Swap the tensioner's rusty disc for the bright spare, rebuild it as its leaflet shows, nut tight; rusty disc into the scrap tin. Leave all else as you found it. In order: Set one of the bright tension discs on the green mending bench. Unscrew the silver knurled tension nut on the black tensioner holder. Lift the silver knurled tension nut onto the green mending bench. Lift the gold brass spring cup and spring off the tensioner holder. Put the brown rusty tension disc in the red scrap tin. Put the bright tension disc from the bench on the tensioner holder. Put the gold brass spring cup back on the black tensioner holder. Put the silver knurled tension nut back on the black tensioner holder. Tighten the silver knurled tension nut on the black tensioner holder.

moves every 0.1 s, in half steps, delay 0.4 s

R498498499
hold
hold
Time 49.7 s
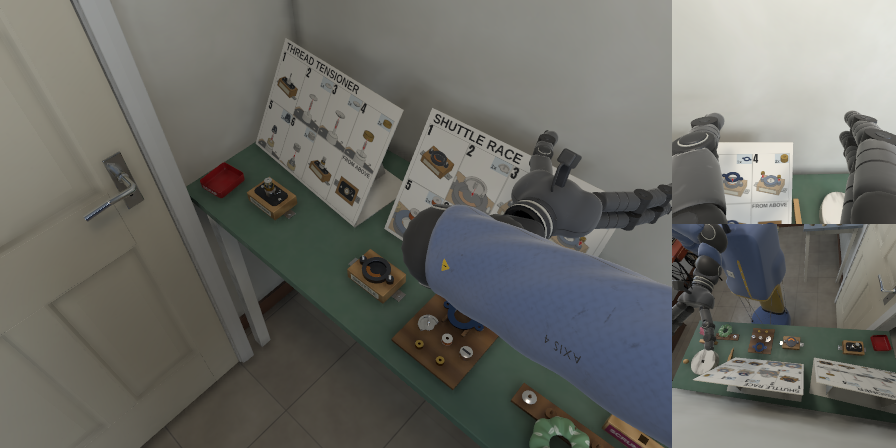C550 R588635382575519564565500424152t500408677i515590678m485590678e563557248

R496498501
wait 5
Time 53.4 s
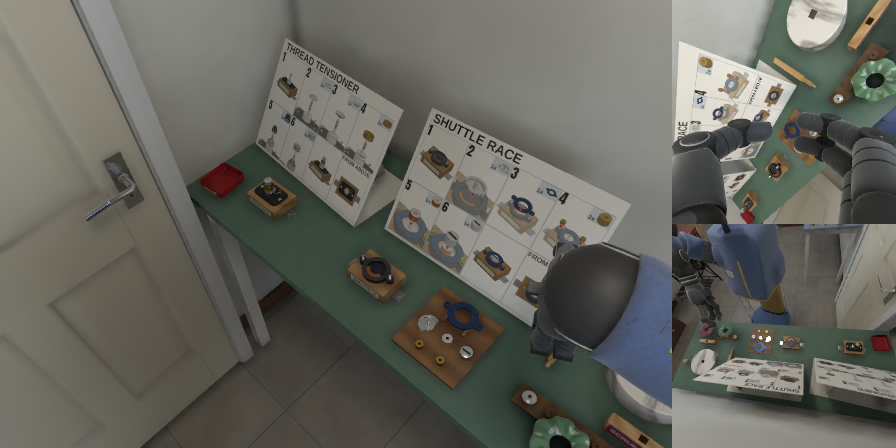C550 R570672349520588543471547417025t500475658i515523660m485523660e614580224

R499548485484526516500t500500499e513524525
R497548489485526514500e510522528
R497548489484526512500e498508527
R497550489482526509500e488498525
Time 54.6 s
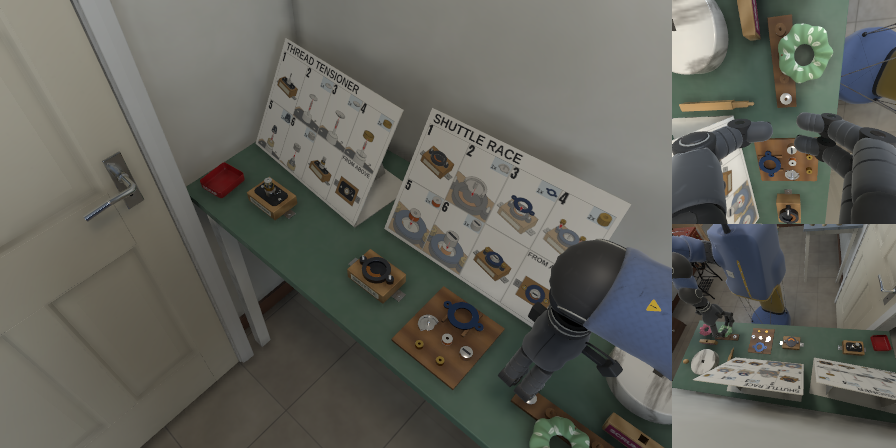C550 R570705339502600506419505441026t500475658i515524660m485524660e620593240

R498524499498502499500
R498520499
R497518501
R497516501e505508504
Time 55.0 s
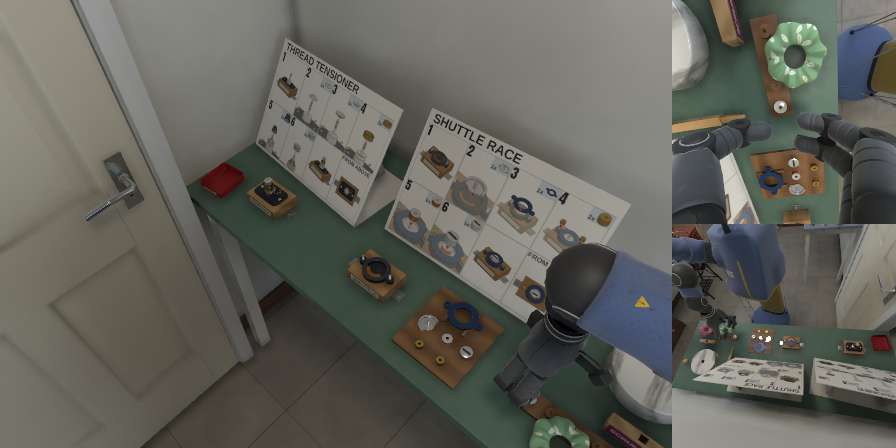C550 R570712337500600500415500448026t500475658i515524660m485524660e622598244

R498510499
hold
hold
hold
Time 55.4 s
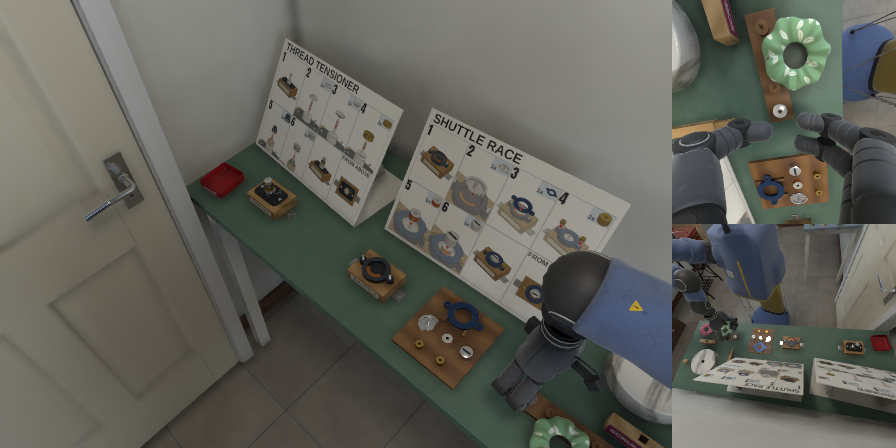C550 R570717337500600500414500448026t500475658i515524660m485524660e623601247

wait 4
R496498501
R495496503
hold
R496498501
hold
hold
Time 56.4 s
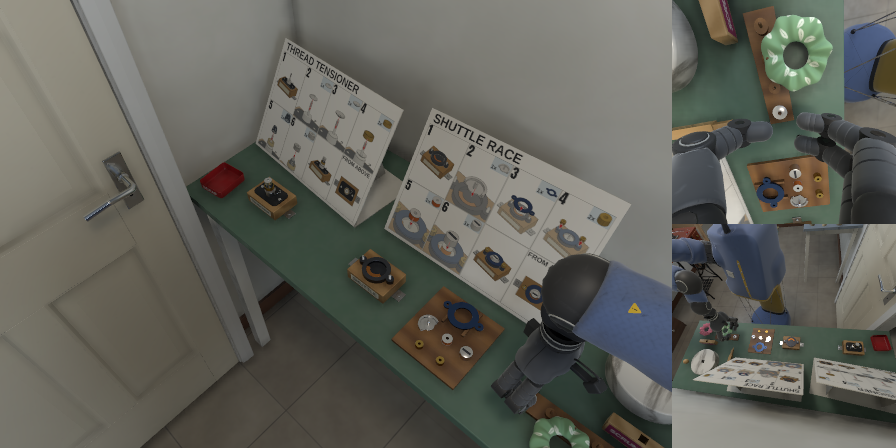C550 R570718337500600500414500448026t500475658i515524660m485524660e623601247

R504516501
R508536502
R510542503
R508536502
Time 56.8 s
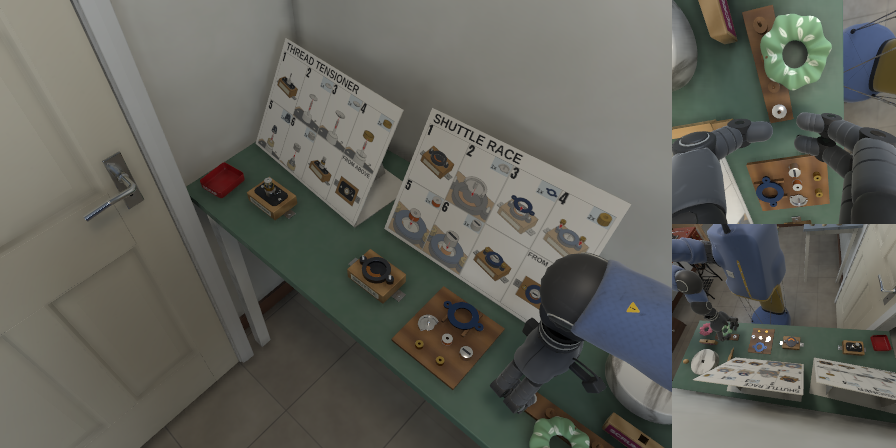C550 R570718337500600500414500448026t500475658i515524660m485524660e623601247

R504530501
R500524500
R498520499
R497518501e505510504
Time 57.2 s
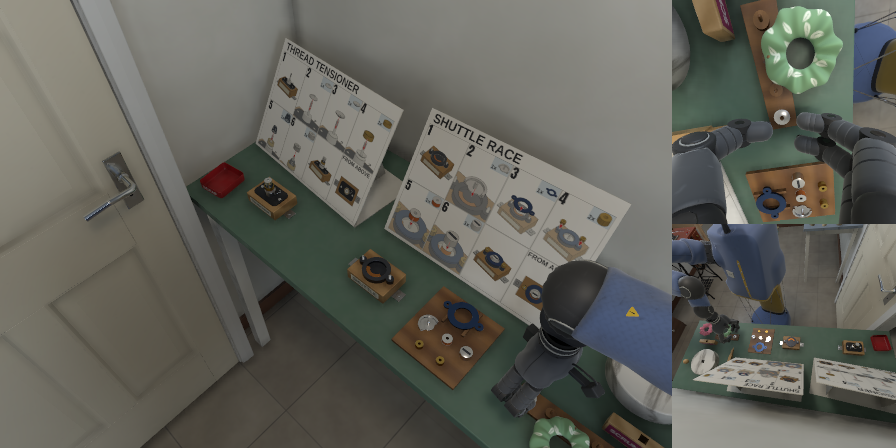C550 R571724338500600499414500448026t500475658i515524660m485524660e625605249

R497510501e502504501
hold
hold
hold
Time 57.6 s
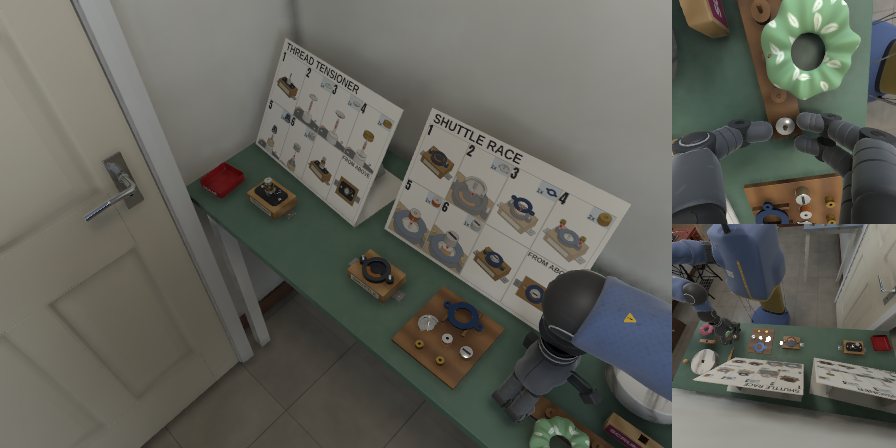C550 R572730338500600500414500448026t500475658i515524660m485524660e627609250

hold
Rt500505500i500496500m500496500
hold
Ri500496500m500496500
Rt500503500i500496500m500496500
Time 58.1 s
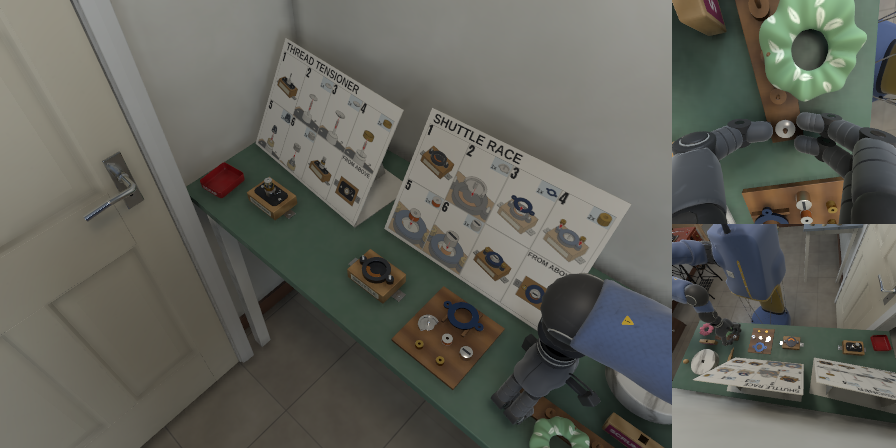C550 R572732338500600500414500448026t500475658i515524660m485524660e627609251

Ri500496500m500496500
Rt500503500i500496500m500496500
Rt500503500i500496500m500496500
Rt500503500i500496500m500496500
